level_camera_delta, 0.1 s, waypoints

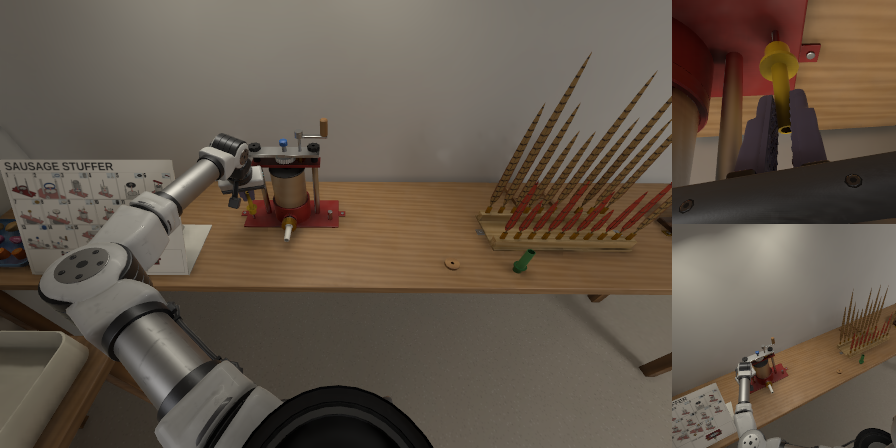R -262 518 639, -11 91 41, -97 0 -26, 11. Base. Camera 619, 0 70 71, 100 0 0

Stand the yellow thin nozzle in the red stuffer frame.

R500518500500499499489 B500500500
